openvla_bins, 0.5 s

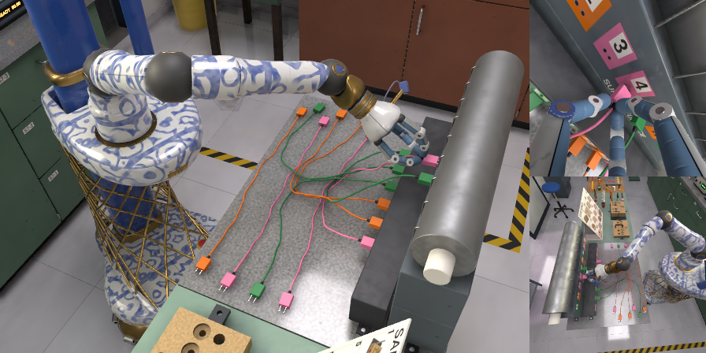R 329 -47 1102, 77 62 14, -15 38 -91, 9, tips 0 -19 146, 6 3 143, -11 5 145. Base. Camera 1754, -6 -68 -73

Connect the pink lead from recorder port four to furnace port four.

137 131 123 128 128 128 0 128 134 125 119 123 124 135 124 124 128 128 128
